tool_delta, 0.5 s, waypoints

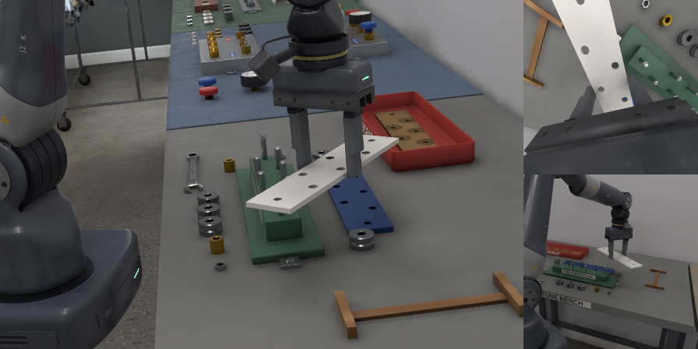R 49 340 976, 1 100 -1, -83 1 56, 58. Base. Camera 454, -3 34 94, 100 9 0

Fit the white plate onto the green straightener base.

R430626501500499431490 B500500500
